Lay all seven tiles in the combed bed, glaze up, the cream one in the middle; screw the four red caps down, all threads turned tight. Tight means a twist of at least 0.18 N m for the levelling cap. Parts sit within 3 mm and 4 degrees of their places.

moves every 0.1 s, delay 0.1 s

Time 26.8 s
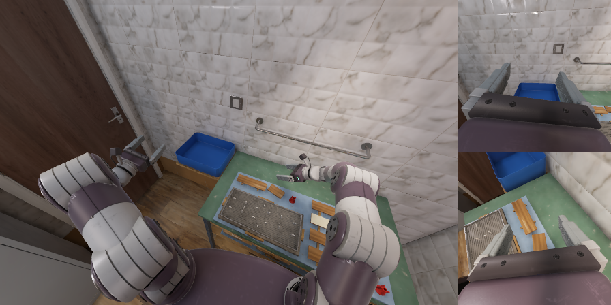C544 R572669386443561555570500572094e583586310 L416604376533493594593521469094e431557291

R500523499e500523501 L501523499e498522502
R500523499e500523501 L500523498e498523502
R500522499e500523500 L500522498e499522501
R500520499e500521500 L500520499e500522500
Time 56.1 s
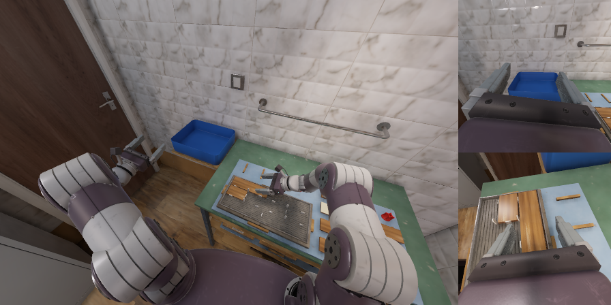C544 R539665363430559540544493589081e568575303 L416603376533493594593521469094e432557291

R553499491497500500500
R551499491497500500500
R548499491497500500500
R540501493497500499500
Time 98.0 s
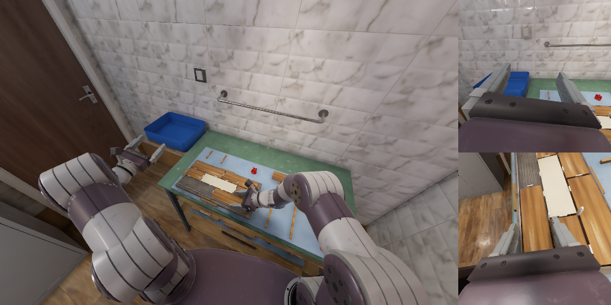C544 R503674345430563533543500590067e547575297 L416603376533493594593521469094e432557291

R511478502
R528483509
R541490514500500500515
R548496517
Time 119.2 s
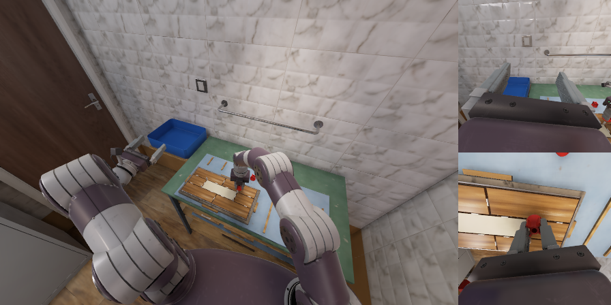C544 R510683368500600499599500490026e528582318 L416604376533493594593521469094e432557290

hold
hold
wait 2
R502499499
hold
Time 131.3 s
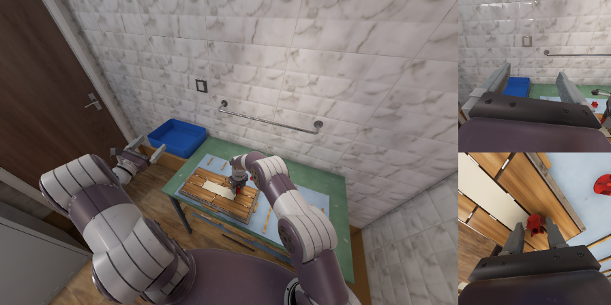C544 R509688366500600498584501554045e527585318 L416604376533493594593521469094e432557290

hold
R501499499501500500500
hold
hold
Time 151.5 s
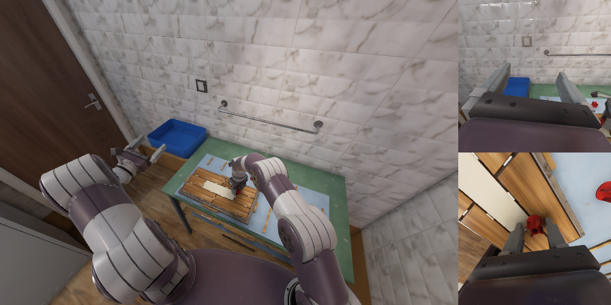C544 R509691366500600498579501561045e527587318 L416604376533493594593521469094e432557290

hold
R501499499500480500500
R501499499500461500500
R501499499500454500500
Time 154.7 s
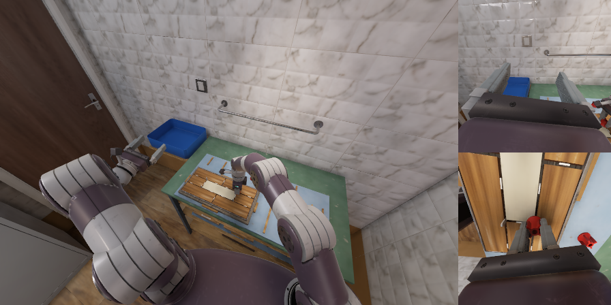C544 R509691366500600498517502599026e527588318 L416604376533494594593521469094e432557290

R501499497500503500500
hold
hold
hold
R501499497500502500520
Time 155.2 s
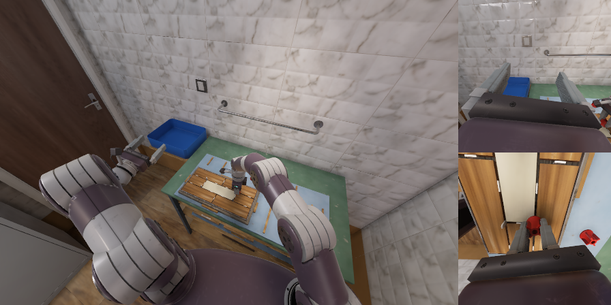C544 R509691366500600499520501598026e527587318 L416604376533494594593521469094e432557290

hold
hold
hold
R501493500
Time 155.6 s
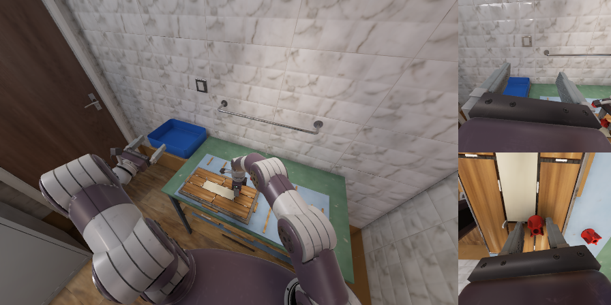C544 R509691366500600499521501598046e527587318 L416604376533493594593521469094e432557290

R501482500
R510477499500496500506
R525480499500489500500
R539487500500484500500
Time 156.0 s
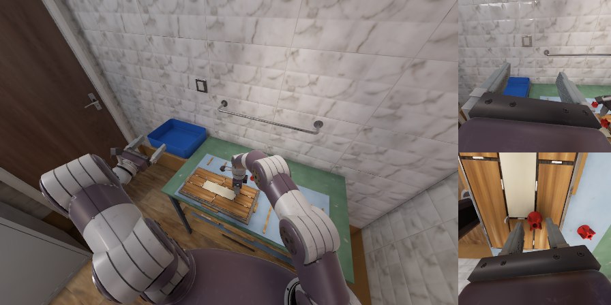C544 R512684366500600499517501599052e530581317 L416604376533493594593521469094e432557290

R545494501500482500500
R547498500500482500500
R548499500500482499500
R547498500500483499500
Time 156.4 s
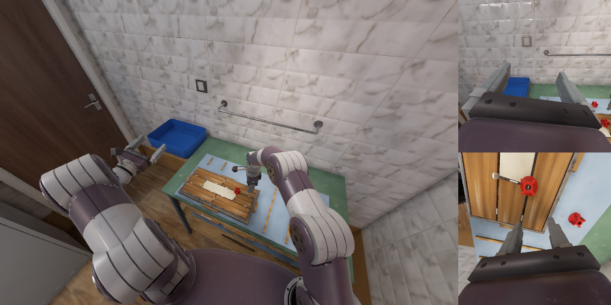C544 R528682367499600499493501600052e538578317 L416604376533493594593521469094e432557290

R547498499500483499500
R548498500500482499500
R548499500500482499500
R547499500500482499500
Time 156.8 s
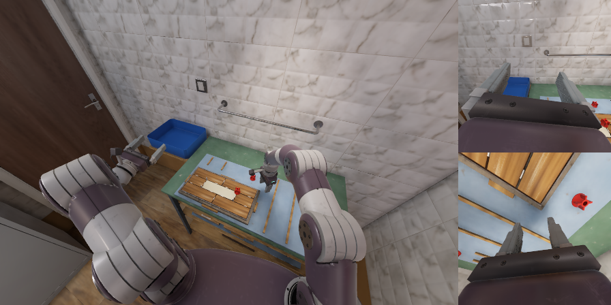C544 R548681368500600499467500594052e550577317 L416604376533493594593521469094e432557290

R547499500500482499500
R547499500500482499500
R548499500500482499500
R546498501500483499500
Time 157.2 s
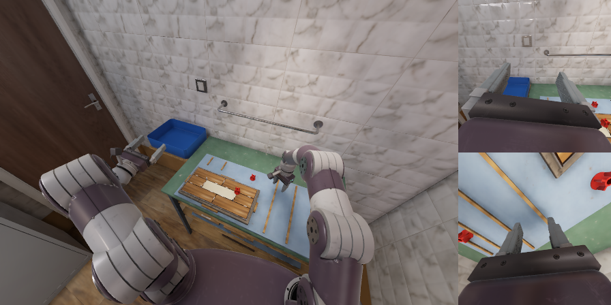C544 R568681368500600499443500582052e561578317 L416604376533493594593521469094e431557290

R542499500500483500500
R534500500500484500500
R523502499500487499500
R513502499501491499500
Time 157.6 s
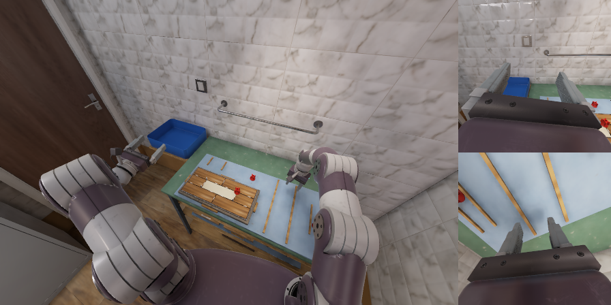C544 R586681369499600500424499565052e571581317 L416604376533493594593521469094e431557290

hold
hold
hold
hold
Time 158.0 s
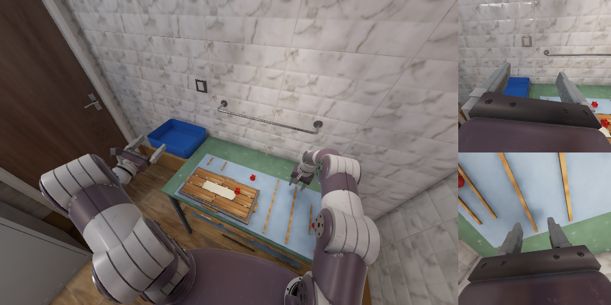C544 R589682369500600500419499558052e573582317 L416604376533493594593521469094e431557290

B500501500
B502507500
B505518500
B508531500
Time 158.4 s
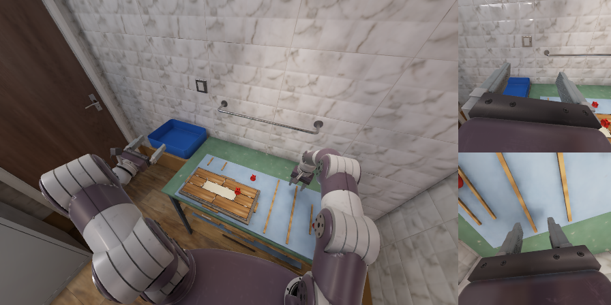C544 R589682370499600501419499559052e572582317 L415603376533493594592522469094e431557291

B510543500
B512552500
B514557500
B515560500
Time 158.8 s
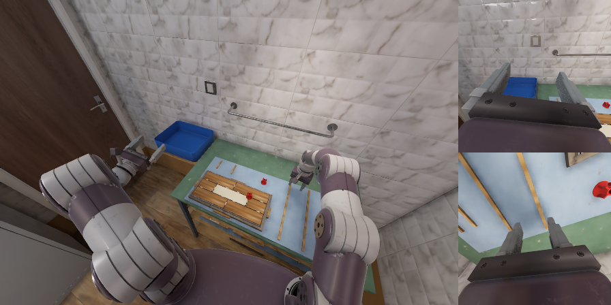C544 R589682369500600500419500559052e573582317 L416604376533493594593521469094e431557291

B514559500
B513555500
B512548501
R502499498500500500500 B510539501
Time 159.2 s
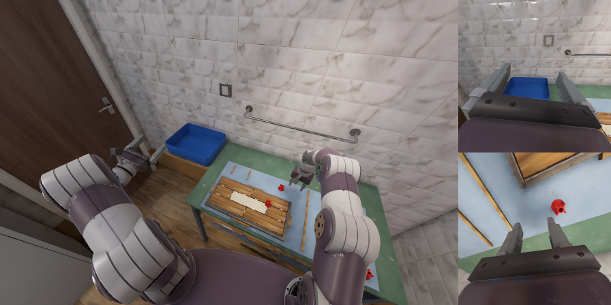C544 R590682369500600500419500559052e576582315 L416604376533494594593521469094e435557289

B507528500
B504515500
hold
hold
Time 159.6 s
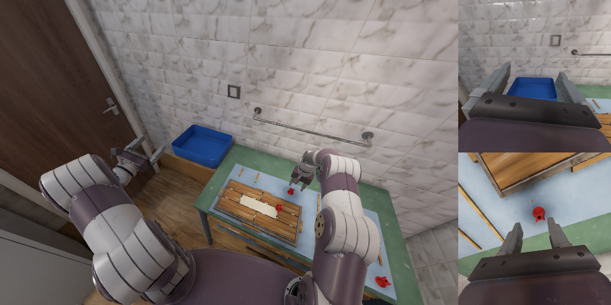C544 R591682369500600500419500559052e575582316 L417604376533494594593521468094e434557289

hold
hold
hold
hold
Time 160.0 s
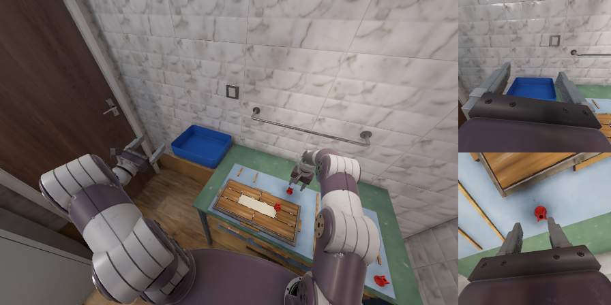C544 R589682369500600500419500559052e573582317 L416604376533493594593521469094e431557290

hold
hold
hold
hold
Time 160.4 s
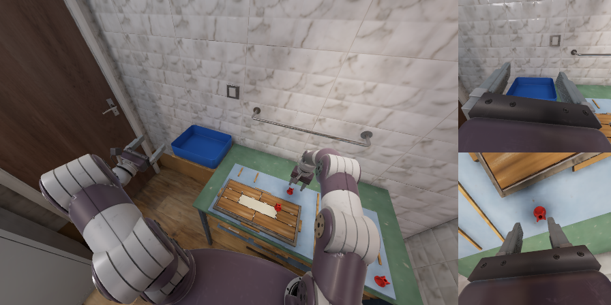C544 R589682369500600500419500559052e573582317 L416604376533493594593521469094e431557290

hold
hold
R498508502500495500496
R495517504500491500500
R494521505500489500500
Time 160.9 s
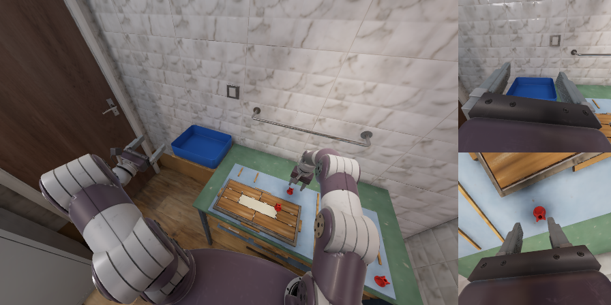C544 R589685370500600500416500555048e573585318 L416604376533493594593521469094e431557290

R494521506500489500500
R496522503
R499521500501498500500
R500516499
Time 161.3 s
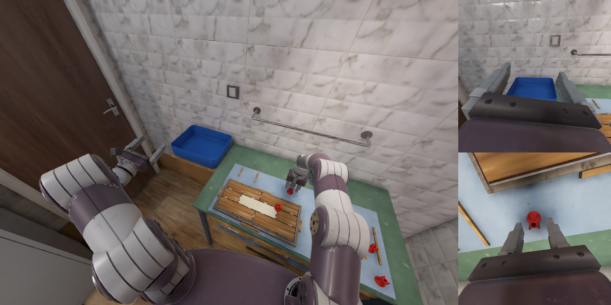C544 R587693372500600499410500545048e572592320 L416604376533494594593521469094e431557290

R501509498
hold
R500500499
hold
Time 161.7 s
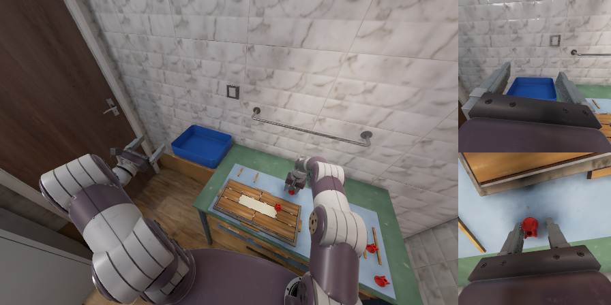C544 R587698372500600500410500544048e572595321 L416604376533493594593521469094e431557290

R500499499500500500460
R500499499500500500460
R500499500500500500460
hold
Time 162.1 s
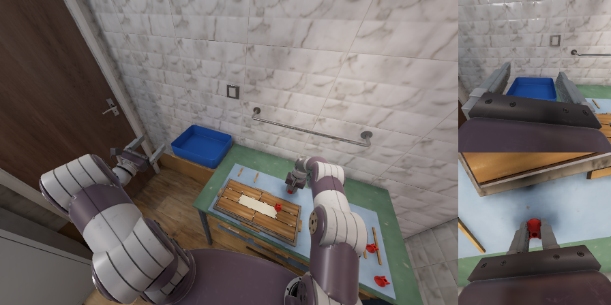C544 R587698372500600500410500544025e572595321 L416604376533493594593521469094e431557290

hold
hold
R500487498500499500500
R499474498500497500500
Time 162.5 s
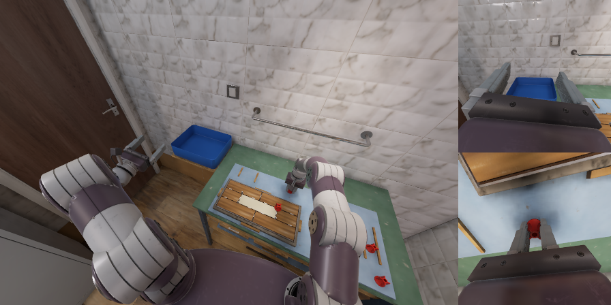C544 R586698372500600500410500544025e572595321 L416604376533493594593521469094e431557290

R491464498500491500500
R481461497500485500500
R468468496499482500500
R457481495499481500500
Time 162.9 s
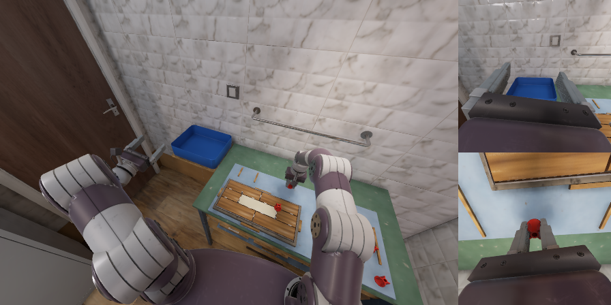C544 R579681371500600501403500525025e567581318 L416604376533493594593521469094e431557290

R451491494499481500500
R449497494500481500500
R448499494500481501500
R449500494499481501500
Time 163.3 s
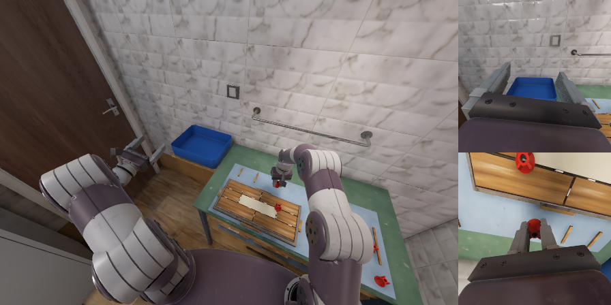C544 R560679369501600501400501501025e558576317 L416604376533493594593521469094e432557290

R449499494500481500500
R449500493500481500500
R449500493500481501500
R450500494500482501500
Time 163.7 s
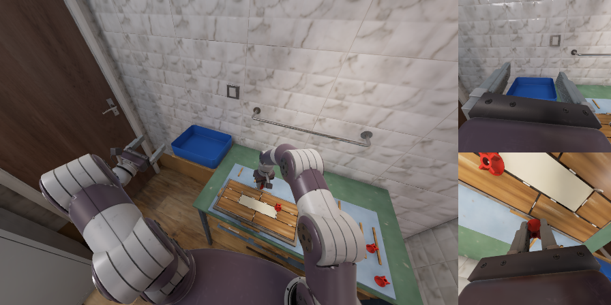C544 R538679366501600500404501472025e545575316 L416604376533493594593521469094e432557290

R452502494500482501500
R457505495500482501500
R470509496500484500500
R483510497500487500500
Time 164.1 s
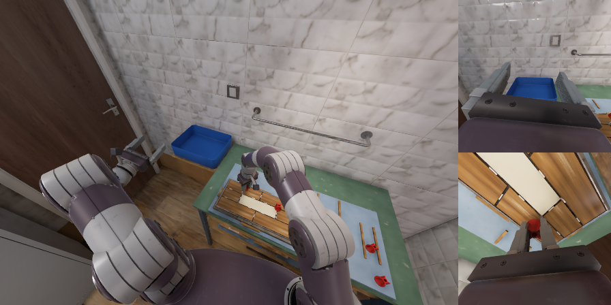C544 R519681364501600500415501447025e534576315 L416604376533493594593521469094e432557290

R494507498500492501500
hold
hold
hold
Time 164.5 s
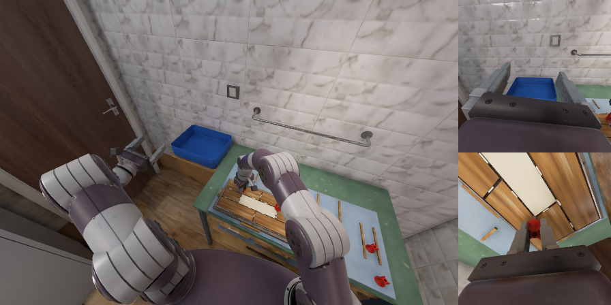C544 R516684364500600500420500439025e531579315 L416604376533493594593521469094e432557290

R500499499
hold
hold
hold
R503499495499500500500
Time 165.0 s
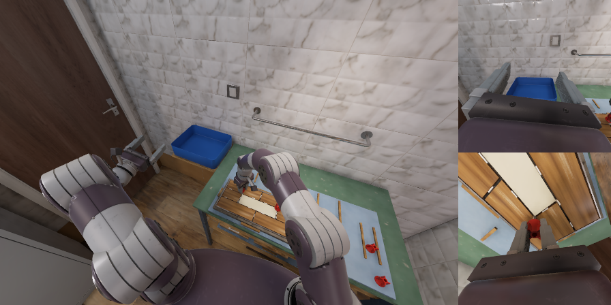C544 R516684364500600500420500440025e531579315 L416604376533493594593521469094e432557290

R504498492498500500500
R503499494
R502500497
R501502498
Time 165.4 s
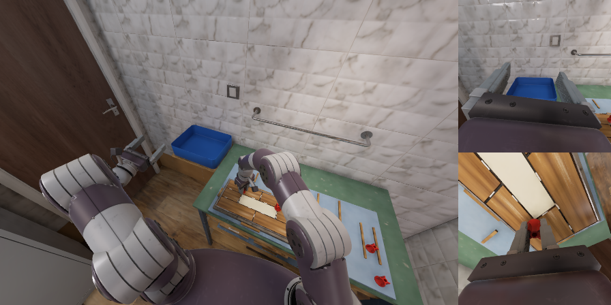C544 R517684362500600498420499440025e531578315 L416604376533493594593521469094e432557290

R501503499
R500504499
R500504499
R501503499
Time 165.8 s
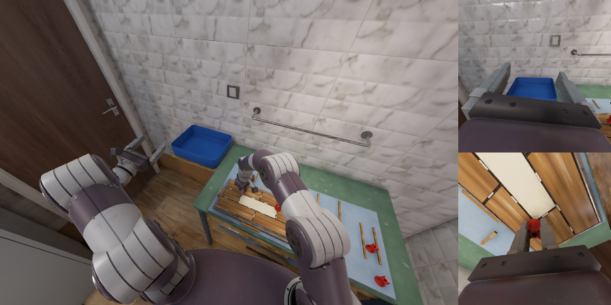C544 R517686362500600498420499440025e531580316 L416604376533493594593521469094e432557290

R501502499
R501501499
R500501499500502500500
R500501499500509500500
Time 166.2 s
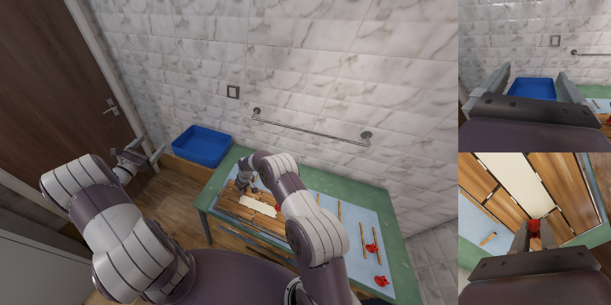C544 R517686362500600498420499440025e531580316 L416604376533493594593521469094e432557291

R499501499500516500500
R499501498500519500500
R499501498500519500500
R499501499500520500500
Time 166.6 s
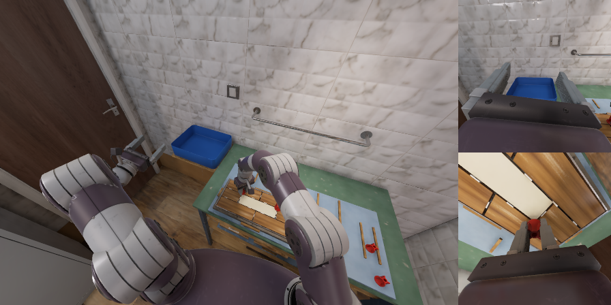C544 R516686362500600498409499460025e531580316 L416604376533493594593521469094e432557291

R499500499500520500500
R499500499500520500500
R499500499500520500500
R499500499500520500500
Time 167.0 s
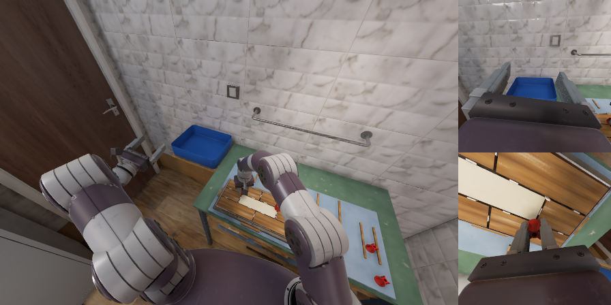C544 R516686362500600498401500488025e531580316 L416604376533493594593521469094e432557291

R499500499500520500500
R499500499500520500500
R499500499500520500500
R499500499500519500500
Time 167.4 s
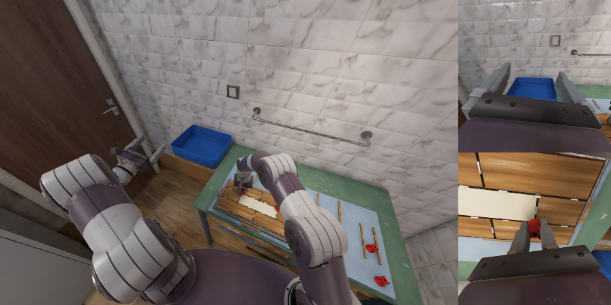C544 R515686362500600498402500518025e530580316 L416604376533493594593521469094e432557290

R499500499500519500500
R500500500500520500500
R500500500500520500500
R500500500500519500500
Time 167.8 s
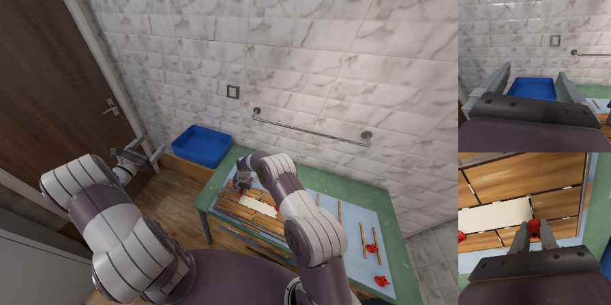C544 R514687362500600498411501546025e530581316 L416604376533493594593521469094e432557290

R500500500500519500500
R500500500500520500500
R500500500500520500500
R500500500500519500500
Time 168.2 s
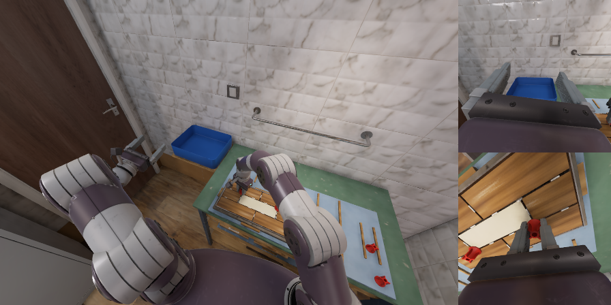C544 R514687363500600498429501570025e530581316 L416604376533493594593521469094e432557290

R500500500500519500500
R500500500500519500500
R500500500500519500500
R500500500500520500500
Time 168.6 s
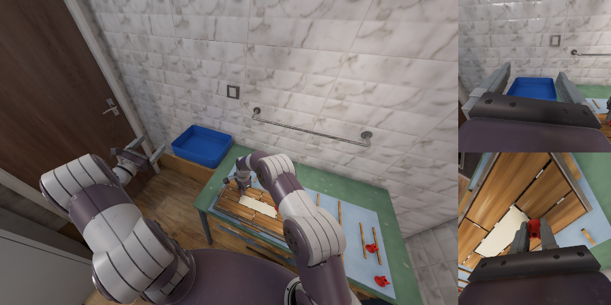C544 R514687363500600498452501588025e530581316 L416604376533493594593521469094e432557290

R501500500500520500500
R501499500500519500500
R501499500500519500500
R501499500500519500500
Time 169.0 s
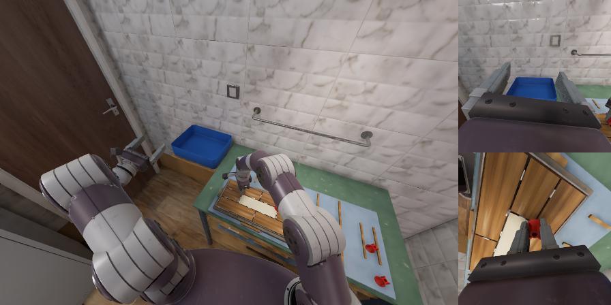C544 R514687364499600498480502598025e530582316 L416604376533493594593521469094e432557290

R501499500500520500500
R501499500500519500500
R501499500500519500500
R501499500500519500500
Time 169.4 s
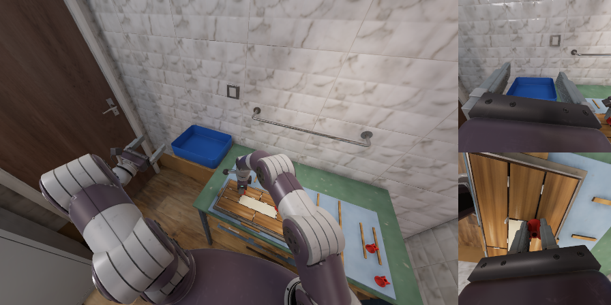C544 R514687364499600498509502600025e530582317 L416604376533493594593521469094e432557290

R501499499500519500500
R501499499500520500500
R501499499500519500500
R501499499500511500500
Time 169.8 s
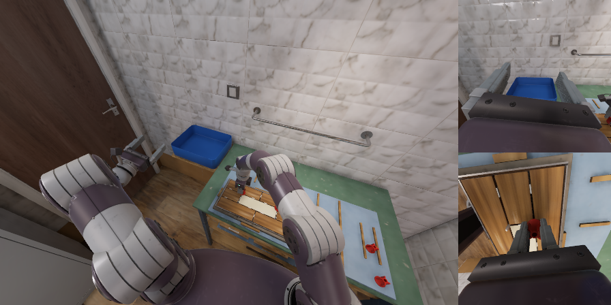C544 R514687365499600499538502592025e530582317 L416604376533494594593521469094e432557290

hold
hold
hold
R501499499500508500500
R501499499500516500500
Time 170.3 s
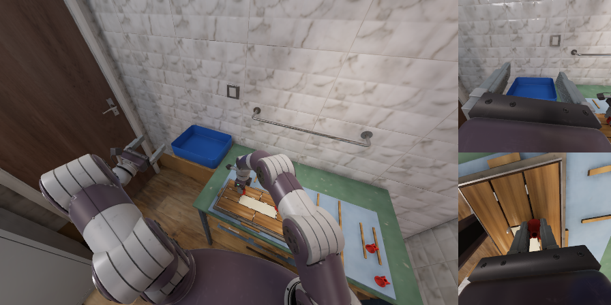C544 R514687365499600499544501590025e530582317 L416604376533493594593521469094e432557290

R502499499500519500500
R502499499500519500522
R501499499500512500500
hold
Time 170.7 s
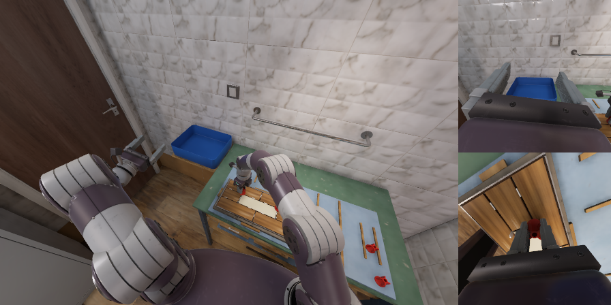C544 R514687365499600499566501575026e530583317 L416604376533493594593521469094e432557290

R501499499
hold
hold
hold
R503499496500492500500
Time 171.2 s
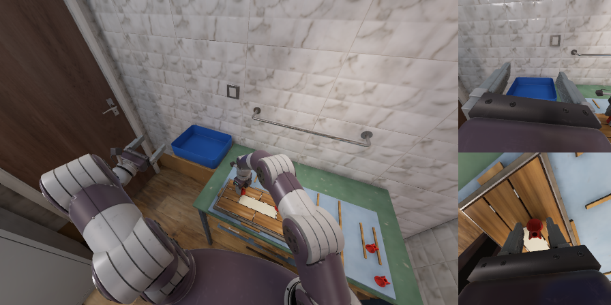C544 R515687365500600499568501573047e530583317 L416604376533493594593521469094e432557290

R505500493500482500500
R504500495500467500500
R502499498500454500500
R501499499500448500500
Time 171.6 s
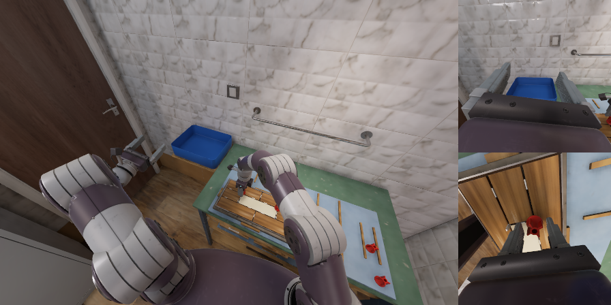C544 R516687364500600498528502596047e531582317 L416604376533493594593521469094e432557290

R500499499500446500500
R500499499500446500500
R501499499500446500500
R501499499500447500500
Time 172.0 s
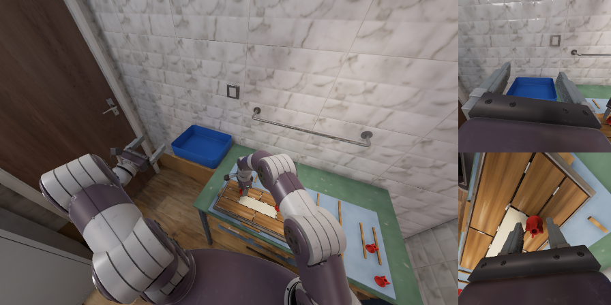C544 R516687364500600498449501586047e531582317 L416604376533493594593521469094e432557290

R501499499500447500500
R501499499500447500500
R501499499500446500500
R501499499500446500500
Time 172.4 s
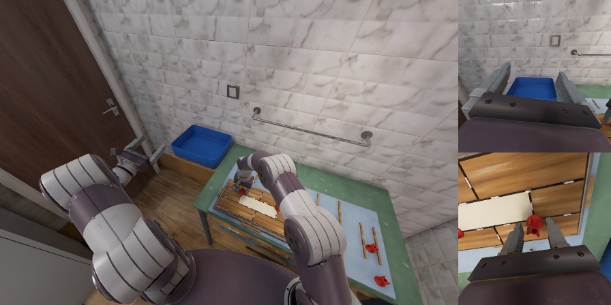C544 R516687364500600499403500523047e531582317 L416604376533493594593521469094e432557290

R500499499500447500500
R500499499500447500500
R501499499500446500500
R501499499500446500500
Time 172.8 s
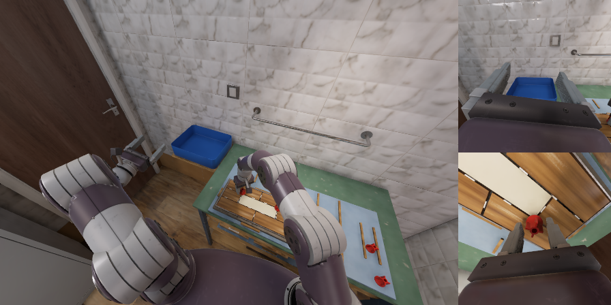C544 R516687364500600499411499454047e531582317 L416604376533493594593521469094e432557290

R501499498500447500500
R501499498500447500500
R501499499500446500500
R500499499500446500500
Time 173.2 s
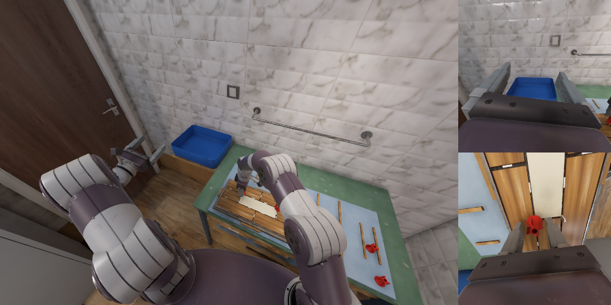C544 R516687364500600498472498404047e531582317 L416604376533493594593521469094e432557290

R500500499500447500500
R501500499500447500500
R501499499500450500500
R501498499501469500500
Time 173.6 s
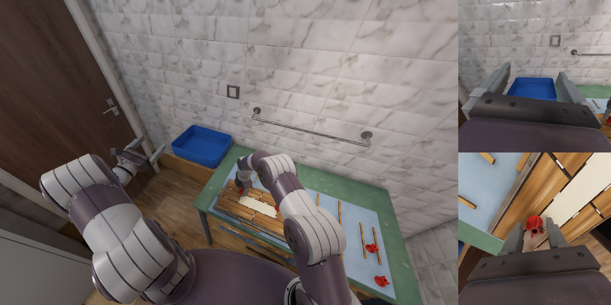C544 R516687364500600498550498413047e531582317 L416604376533493594593521469094e432557290

R501499499501489500500
hold
R501499499500500500460
R500499499500500500460
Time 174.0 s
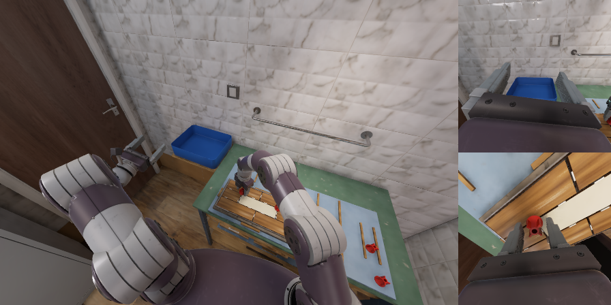C544 R516687364500600499565499424047e531582317 L416604376533493594593521469094e432557290

R500499499500500500461
hold
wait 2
R500499499500523500500
R500500499500546500500
